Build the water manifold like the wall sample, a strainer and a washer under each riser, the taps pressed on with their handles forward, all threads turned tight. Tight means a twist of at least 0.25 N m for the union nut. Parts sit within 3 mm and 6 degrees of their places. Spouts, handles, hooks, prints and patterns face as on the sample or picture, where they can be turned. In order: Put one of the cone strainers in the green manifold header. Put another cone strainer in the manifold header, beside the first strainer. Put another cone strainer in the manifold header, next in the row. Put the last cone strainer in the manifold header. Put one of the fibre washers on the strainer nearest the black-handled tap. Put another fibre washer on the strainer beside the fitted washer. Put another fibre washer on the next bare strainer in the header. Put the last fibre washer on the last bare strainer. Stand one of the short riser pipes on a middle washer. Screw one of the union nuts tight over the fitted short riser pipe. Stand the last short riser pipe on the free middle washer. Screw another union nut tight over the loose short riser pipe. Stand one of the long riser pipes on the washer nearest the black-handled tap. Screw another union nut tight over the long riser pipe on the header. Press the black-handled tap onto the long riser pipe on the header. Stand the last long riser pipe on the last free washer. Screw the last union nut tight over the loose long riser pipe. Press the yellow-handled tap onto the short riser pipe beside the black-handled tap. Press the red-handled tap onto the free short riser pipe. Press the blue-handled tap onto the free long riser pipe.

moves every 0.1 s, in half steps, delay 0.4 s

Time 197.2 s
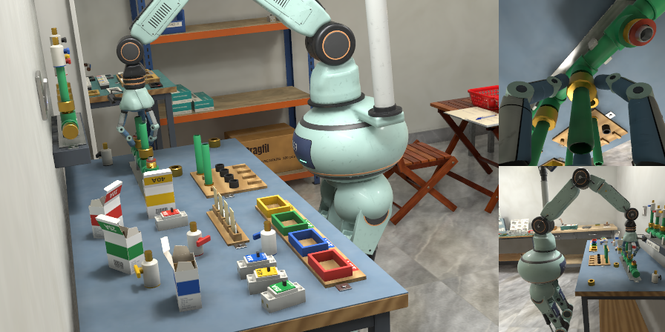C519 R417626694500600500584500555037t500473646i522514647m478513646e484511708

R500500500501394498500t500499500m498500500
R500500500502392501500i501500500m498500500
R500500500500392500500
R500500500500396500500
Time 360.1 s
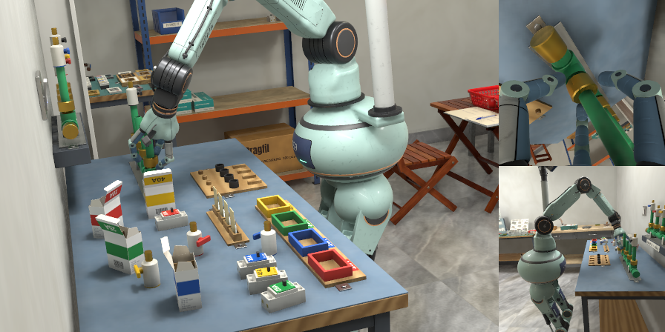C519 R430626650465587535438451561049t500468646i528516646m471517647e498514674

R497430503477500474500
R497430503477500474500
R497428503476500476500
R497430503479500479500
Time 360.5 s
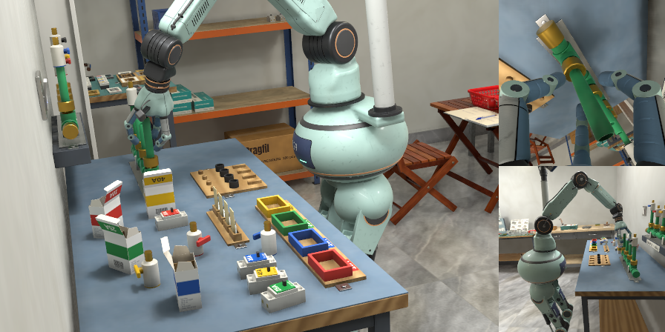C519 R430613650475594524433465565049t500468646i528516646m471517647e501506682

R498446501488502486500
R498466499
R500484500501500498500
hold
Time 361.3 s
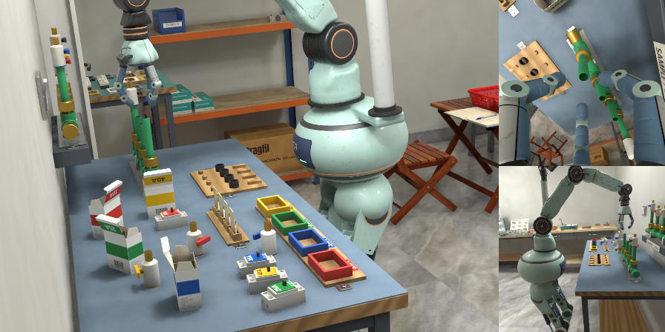C519 R430589650500600501428499570049t500468646i528516646m471517647e501500693

B501508500
B501512500
B501515500
B502519500
B502523499
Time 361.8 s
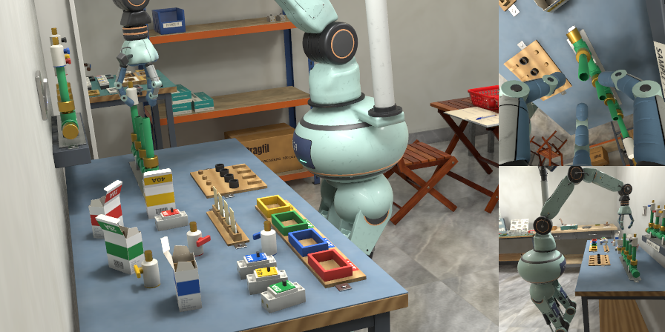C519 R430589650500600501428499570049t500468646i528516646m471517647e501500692

B502526499
B502528500
B503530500
B503533499
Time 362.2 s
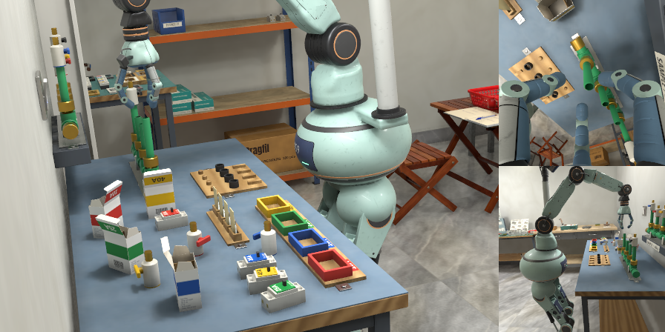C519 R432589644500600501428499570049t500468646i528516646m471517647e503500685

B503535499
B503536499
B503536500
B503538500
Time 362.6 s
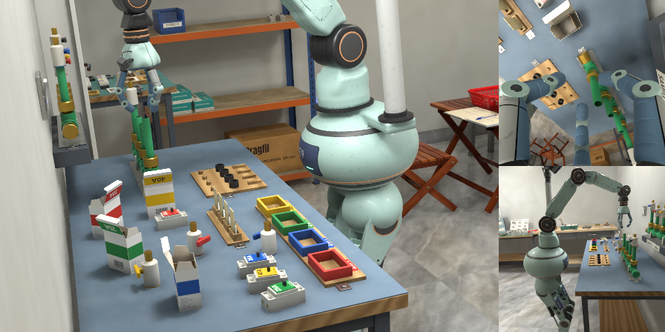C519 R434589632500600501428499570049t500468646i528516646m471517647e505500673

B503539499
B503538499
B503537499
B503536500
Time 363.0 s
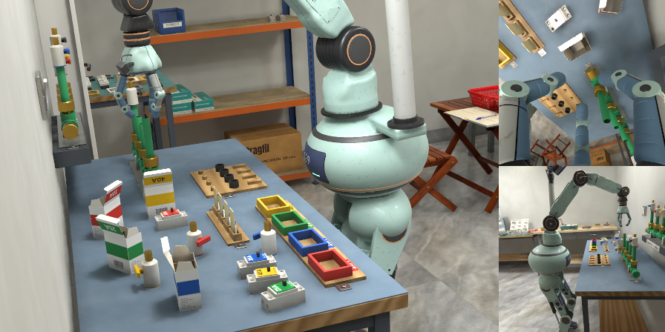C519 R437589616500600501428499570049t500468646i528516646m471517647e508500658

B503535500
B503534499
B503532499
B503529500
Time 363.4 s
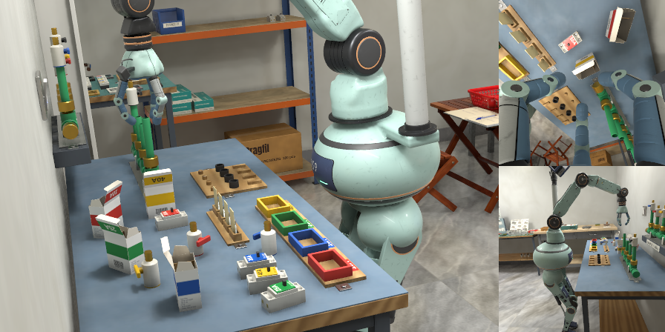C519 R440589600500600501429499570049t500468646i528516646m471517647e511500642

B502525500
B502522499
B501520499
B501516500
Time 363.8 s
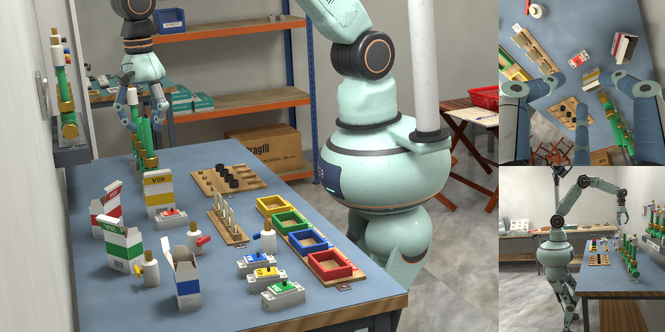C519 R443589585500600501429499570049t500468646i528516646m471517647e514500627

B501513500
B501509500
B501505500
hold
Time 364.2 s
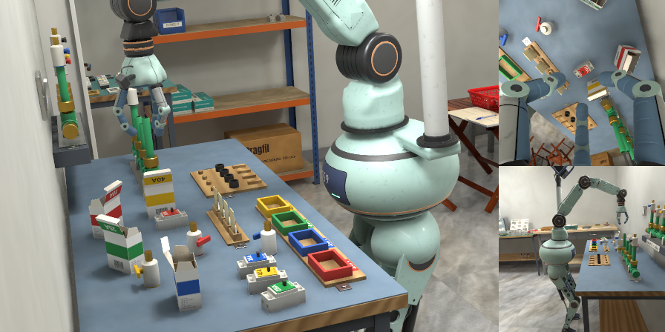C519 R445589575500600501429499570049t500468646i528516646m471517647e516500617

hold
hold
hold
hold
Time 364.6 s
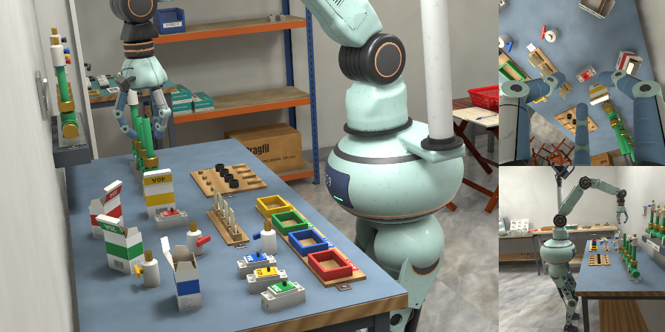C519 R446589571500600501429499570049t500468646i528516646m471517647e517500613

R500504494500504500500t500509500i492496500m509495499
R500508487500510500500t500511500i490495500m511493499
R500516479500518500500t500510500i490495500m510494500
R500520471500526500500t500507498i491495497m509494497
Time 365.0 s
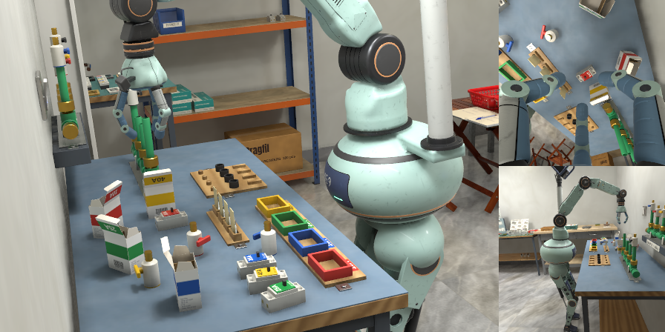C519 R446589571500600501429499570049t500468646i528516646m471517647e517500613

R500524465499532502500t500502500i497498500m502498500
R501528461499534502500t500509496i489493495m512493494
R502528459498534499500t500499501i502501501m499501501
R500528458498536499500t500509496i488494494m512493494
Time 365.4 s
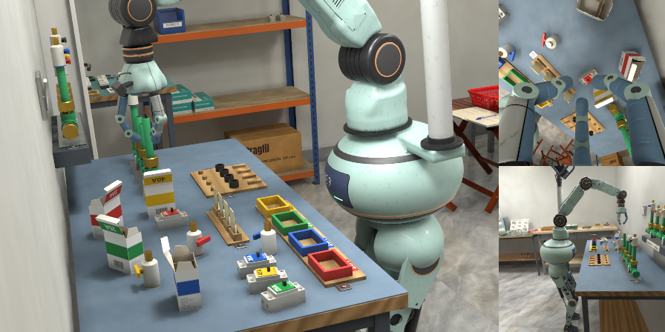C519 R446591568500600501437499577027t500479646i519511646m481511646e516502611

R499528460499536502500t500495502i505503503m494504503
R499530460499536502500
R502530459500534500500m492505504
R500528458500536500500t500498501
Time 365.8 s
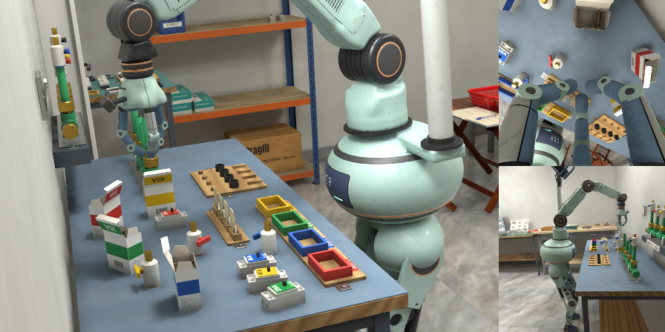C519 R446597559500600501459499591014t500484645i513507644m488507644e513506606

R500528458498536501500
R502530459498536501500
R501528461500536500500
R499528460500534500500
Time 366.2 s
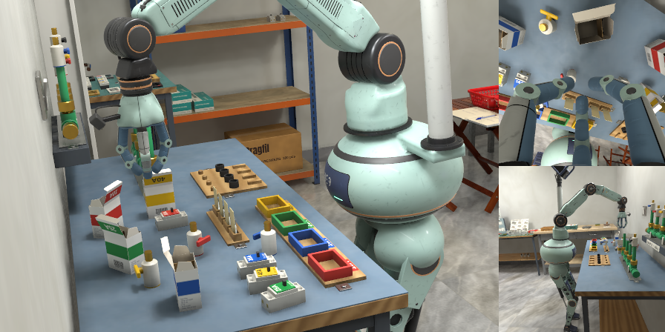C519 R446604550500600501485499599022t500480646i516509646m484510646e511512600

R500528458499534502500
R500530458499536502500
R502530459498536501500
R501530461498534499500
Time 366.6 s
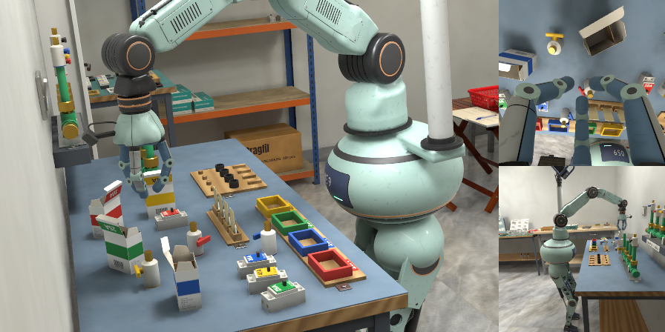C519 R446610541501600501513499599023t500480646i517510646m483510647e509519594

R500534465500532500500
R500540471500526500500
R499538481498516501500
R500532492498508501500
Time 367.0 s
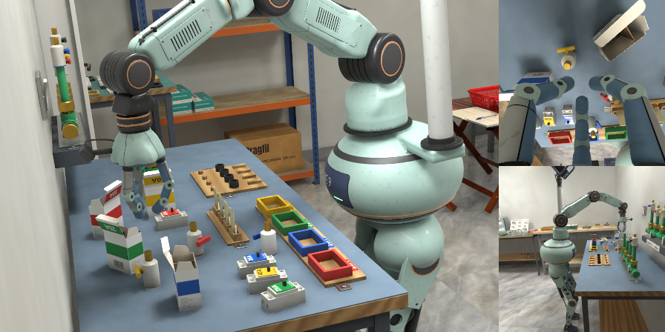C519 R446616532500600500539500592023t500480646i517510646m483510647e507527588

R501518498500502500500
hold
hold
hold
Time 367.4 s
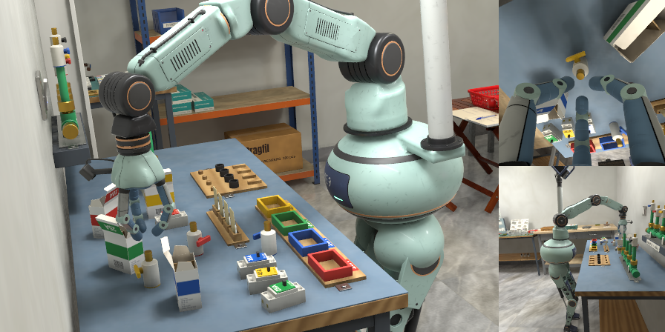C519 R446624526500600500554500584023t500480646i517510646m483510647e506535584

R499512502
R499528502
R500538500
R500540500
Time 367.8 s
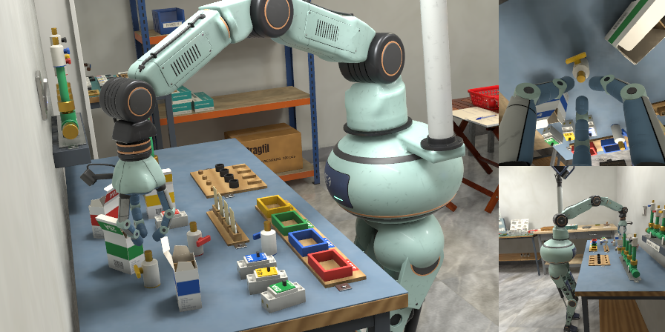C519 R446626526500600500554500584023t500480646i517510646m483510647e505536583

R500532500
R500522500
hold
R500502500
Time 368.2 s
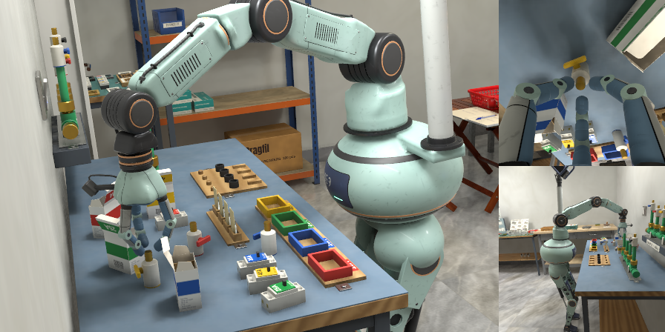C519 R446632526500600500554500584023t500480646i517510646m483510647e504539583

hold
hold
Rt500505500i496498500m504497500
hold
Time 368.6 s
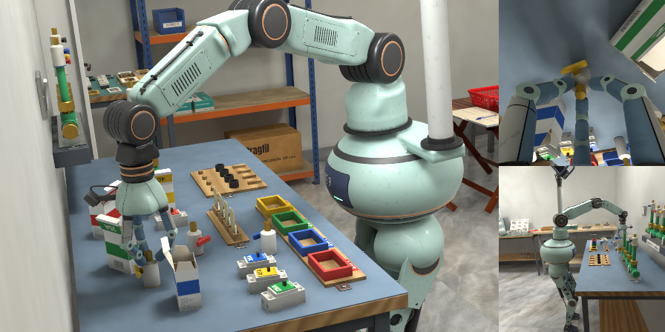C519 R446636526500600500554500584023t500480646i517510646m483510647e504541582

Rt500505500i496498500m504497500
Rt500505500i496498500m505498500
Rt500505500i496498500m505498500
Rt500499500i496497500m501500500
R500502500t500505497i493496496m508495495
Rt500516491i481489487m520488486
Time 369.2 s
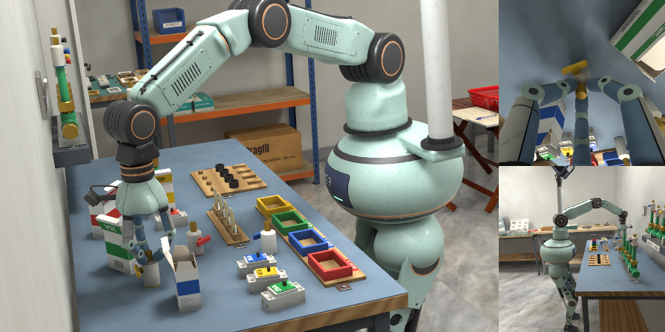C519 R446636526500600500554500584015t500485646i513508647m487507647e504541582

Rt500520489i478488484m524486483
Rm523487484
R500496500
R500486500
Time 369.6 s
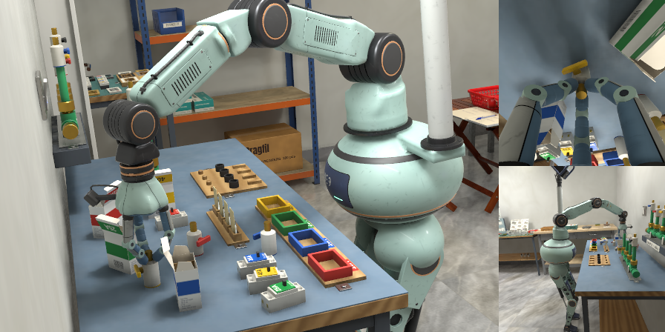C519 R446636526500600500554500584011t500486647i511506647m488507647e504541582

R499466502500498500500
R498446508500496500500
R497426518500492500500
R495414532500484500500t500519489i477487483m524486483
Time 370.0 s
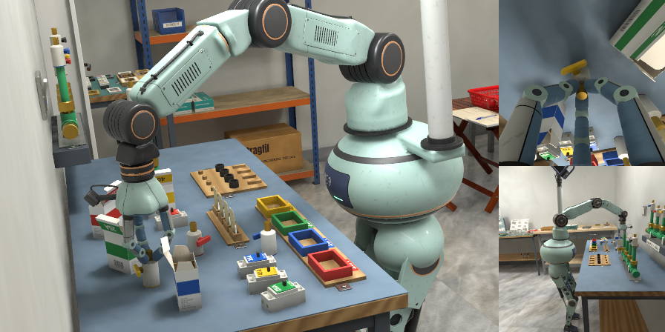C519 R446636526500600500554500584009t500488646i510506646m489506646e504541582

R492410548500474500500t500521487i474486480m527484479
R490420562500468500500t500524485i472484477m529483476
R488434569501464498500t500524484i471484475m531482474
R488446569501462498500
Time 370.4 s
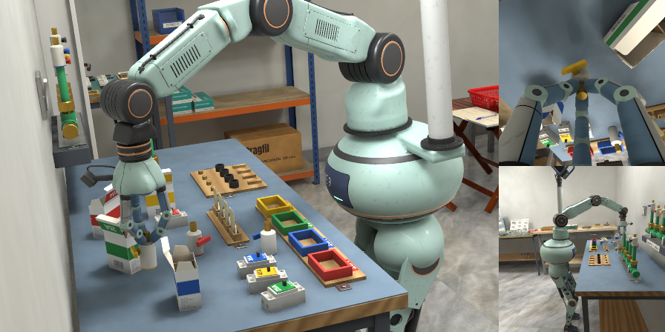C519 R446625528500600500551500586009t500488646i510506646m489506646e505534585

R488458569502464501500m530482475
R488466569502464501500
R488470569500462500500t500522487i473485479m528483478
R487474571500462500500t500517490i479488485m522486484
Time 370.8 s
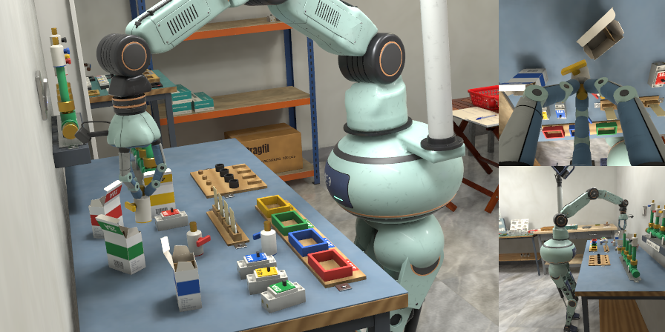C519 R443607541500600500530500595008t500488646i510506646m489506646e508520594

R487478571502464499500
R487482571502462499500m523486484
R488484569500462500500
R489484572500462500500t500518489i477488483m524485482
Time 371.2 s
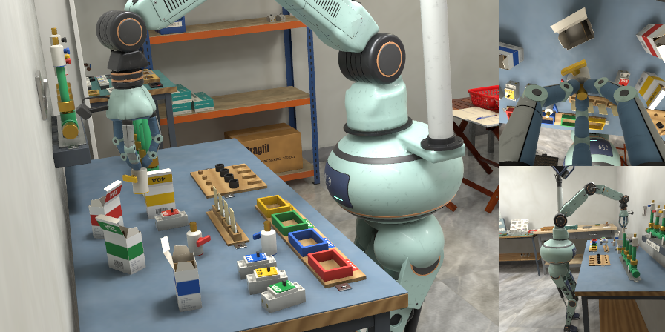C519 R441599556500600499502501600008t500489646i510506646m489507646e509511603

R489486572502462501500
R488488569502462501500t500521487i475486480m527483479
R488488569502462499500t500517490i479489485m523486484
R487488571501464498500t500518489i477488483m524485482
